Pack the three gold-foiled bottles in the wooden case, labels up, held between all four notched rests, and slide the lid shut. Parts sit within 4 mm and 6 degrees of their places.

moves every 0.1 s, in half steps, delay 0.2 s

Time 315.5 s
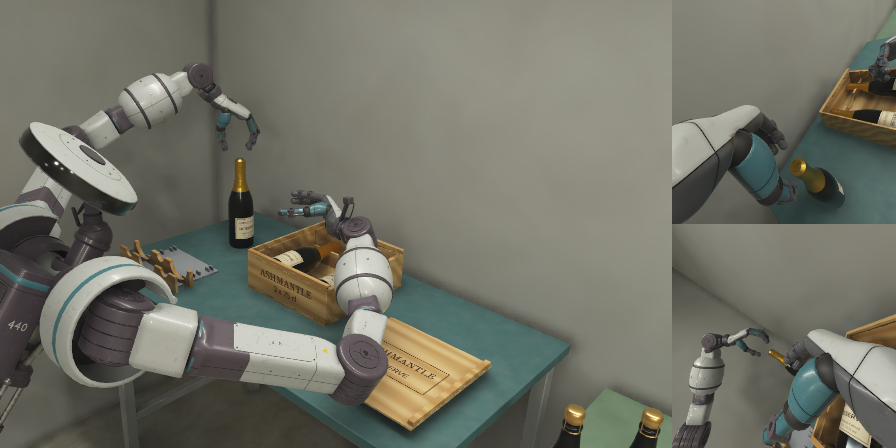C522 R476666677402500520520500598108t521494653i530622655m506622654e520702531 L428648760500600501405500470058t521481653i530403655m506402654e318639694

hold
R501500503 L498498499
hold
hold
hold
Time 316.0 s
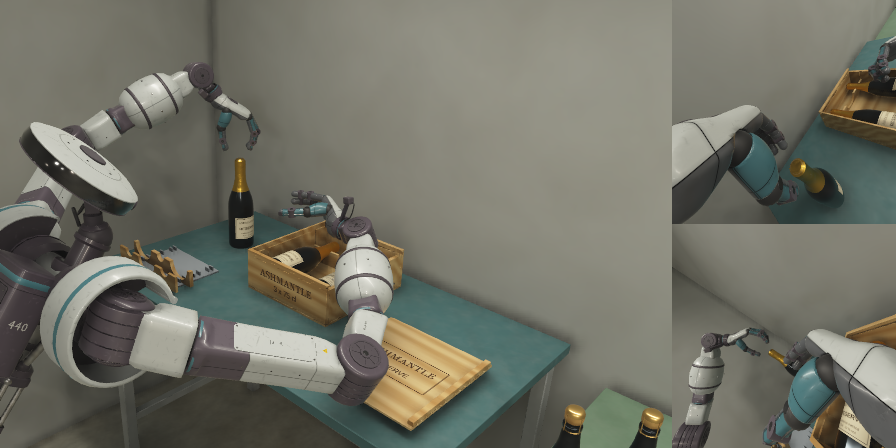C522 R476667677402500520520499598108t521494653i530622655m506622654e520702531 L428648760500600500405500470058t521481653i530403655m506402654e319638694

hold
L503516499500502500500
L508532498
L509550501
L504556500499500497500t500498500i500502500m500502500
L502560501t500495500i500505500m500505500
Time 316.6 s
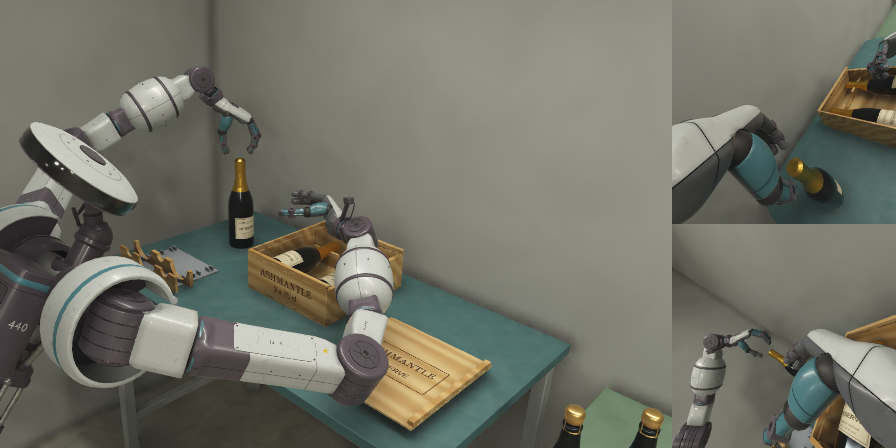C522 R476667677402500520520499598108t521494653i530622655m506622654e520702531 L429652759499600500404500470058t521481653i530403655m506402654e318640695

L498552499
L501542498t500495500i500505500m500505500
L501532498t500498500i500501500m500501500e490510501
L500518500t500492499i500505500m500502500e494502501
Lt500499500i500501500e498496499
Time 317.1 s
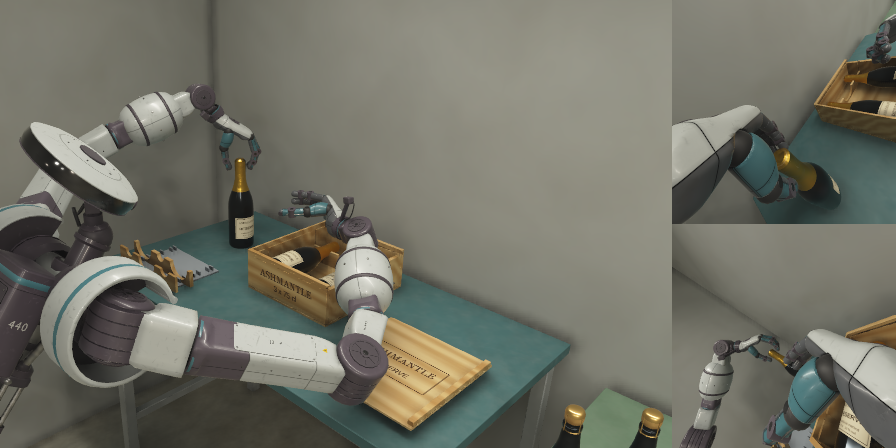C522 R476667677402500520520499598108t521494653i530622655m506622654e520702531 L429665759501600500404500470047t521476653i530409655m506408654e315647696

Lt500496500i500503500m500502500
Lt500501500
R502492501500500500500 L502494501500500500500t500496500i500505500m500504500
Lt500494500i500508500m500507500
Lt500490500i500510500m500510500
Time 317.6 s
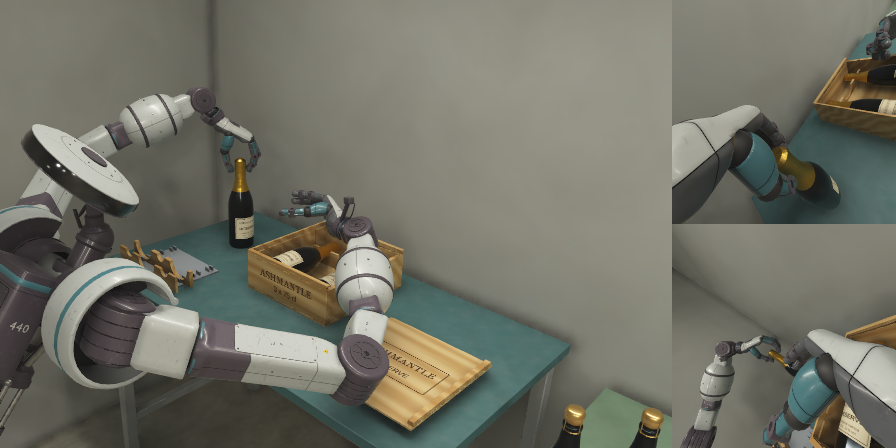C522 R477666677402500520520499598108t521494653i530622655m506622654e520702531 L429667759501600500404500470041t521472653i529412655m506410654e314647695

Lt500489500i500501500m500511500
Lt500499500i500499499m500511500
Lt501493498i500508498m500500499
Lt501484495i500517496m500500498
Lt501482495i500517496
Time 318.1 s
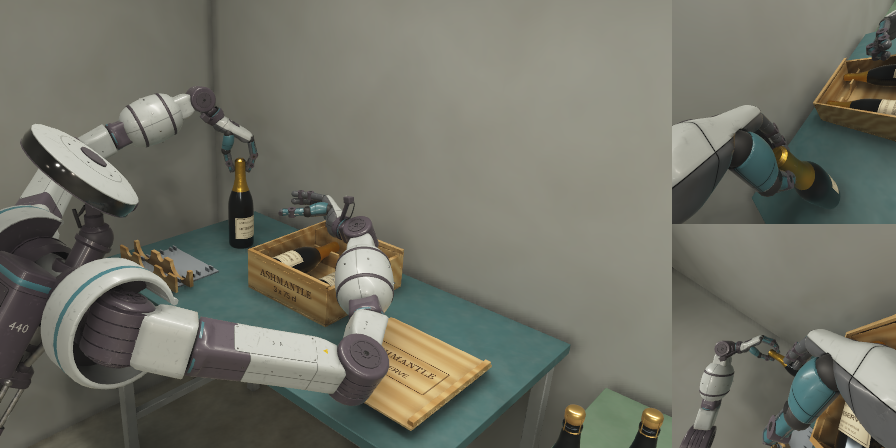C522 R476666677402500520520500598108t521494653i530622655m506622654e520702531 L429667759500600500405500470026t522466654i530415655m506424655e314647695

Lt501487496i500513497m500500499
Lt501489497i500511497m500499500
Lt501487496i499513497
Lt502484496i499514496m500501500
Lt502481495i499516496
Lt502480494i500517495m500502499
Lt502478494i500519495m500503499
L502502501
Lt503476493i499521494m500503499
Lt503475492
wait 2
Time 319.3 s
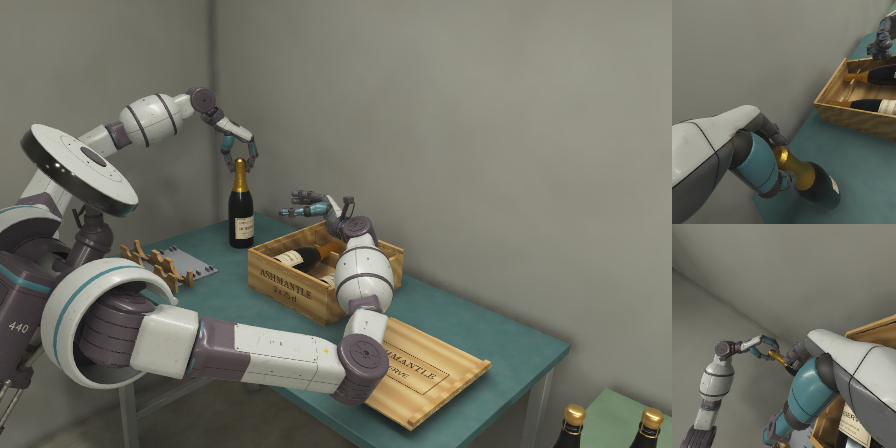C522 R476666677402500520520500598108t521494653i530622655m506622654e520702531 L429667759501600500405501470023t522465653i530417655m506424652e314647695

L502498501
L502494501
L502486501
L500476500
L498460499
R499498497 L498446496
L500440493
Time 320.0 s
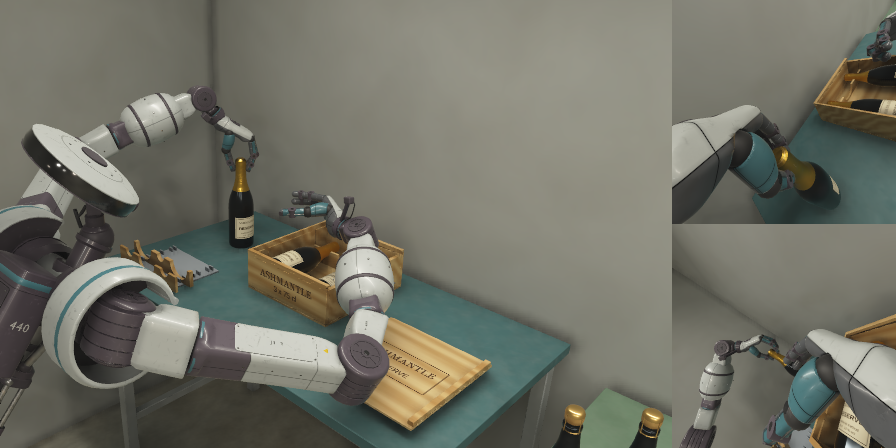C522 R477667678402500520520500598108t521494653i530622655m506622654e520702531 L430666760500600499404500470023t521465653i531417655m506424652e315647695

L501444494
L499462497
L499484497t504481495m500503500
L499518502
Lt501493498i500507498m500503500
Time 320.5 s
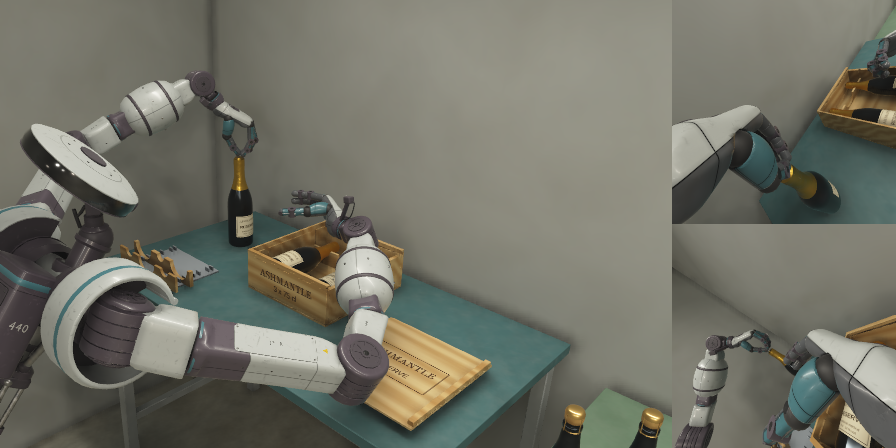C522 R476666677402500520520500598108t521494653i530622655m506622654e520702532 L429654759501600500404501470000t523447648i530432651m506426651e318642695

Lt499513505i500493504m500497503
L501500498t499513505i500492503m500495503
Lt499508503i500496501m500497501
Lt500498500i500502499m500502499
Lt500494499
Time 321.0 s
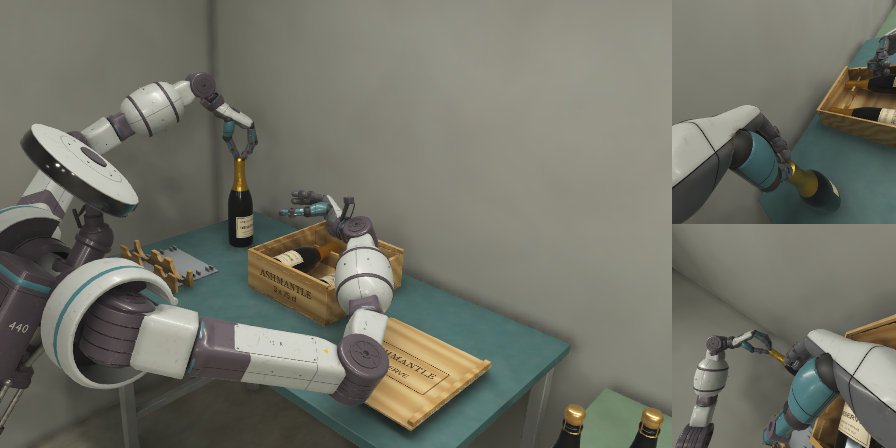C522 R476666677402500520520500598108t521494653i530622655m506622654e520702532 L430655759500600500404500470010t522455652i530426654m506424654e318643695

Lt500494499i500504499m500503500
L500492500t500498500i500501500m500502500
hold
Lt500499500m500502500
Lt500498500i500501500
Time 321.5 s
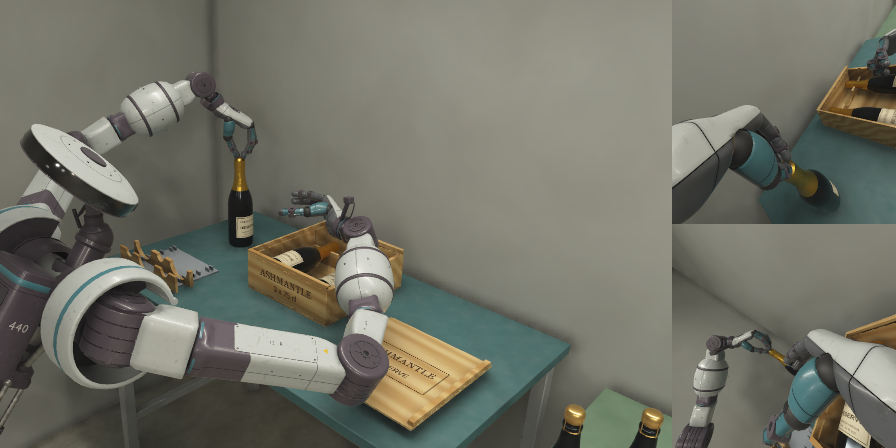C522 R476666677402500520520500598108t521494653i530622655m506622654e520702531 L430655759500600500404500470002t522451652i530430653m506426654e318643695

Lt500497499i500502500m500502500
L500508500t500497499
Lt500504500i500497500m500497500
Lt500519502i500484501m500491500
Lt499531503i500477502m500476502
Lt500528501i500479501m500478501
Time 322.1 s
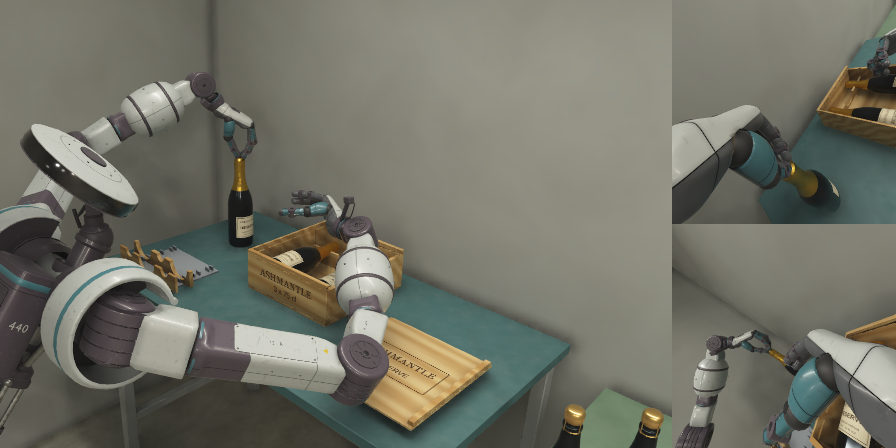C522 R476666677402500520520500598108t521494653i530622655m506622654e520702531 L430655759500600500404500470001t522450651i530429653m506428653e318643695

Li500485500m500484500
Lm500493500
Lt500502500
Li500499500
hold
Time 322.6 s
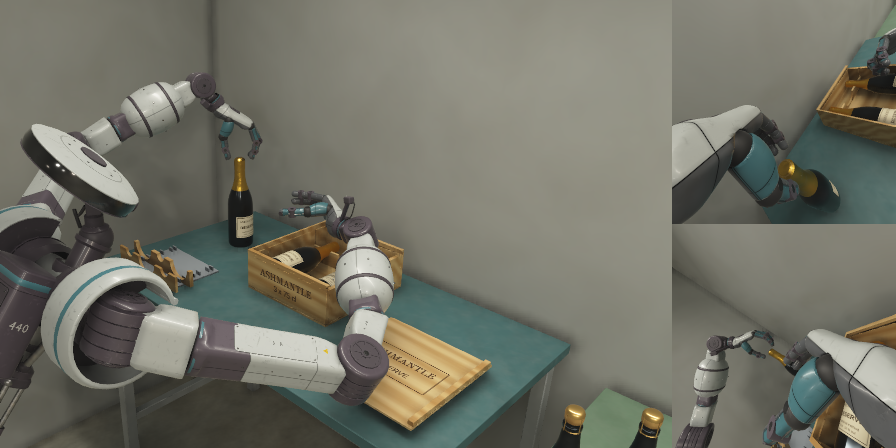C522 R476666677402500520520500598108t521494653i530622655m506622654e520702531 L430656759500600500404500470057t522481653i530403655m506403654e318643695

hold
L500488500
L498472499
L498460499
L498458499
L498472499
hold
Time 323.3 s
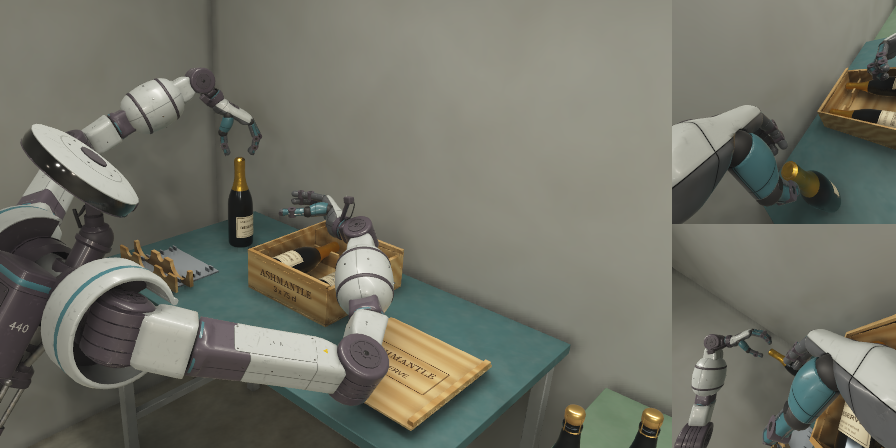C522 R476666677402500520520500598108t521494653i530622655m506622654e520702531 L429651759500600500405500470058t521481653i530403655m506403655e319641695

hold
L499512506
L497524512
L498540515500498500500e490510501
L497548512t500498500i500502500m500502500e485516502
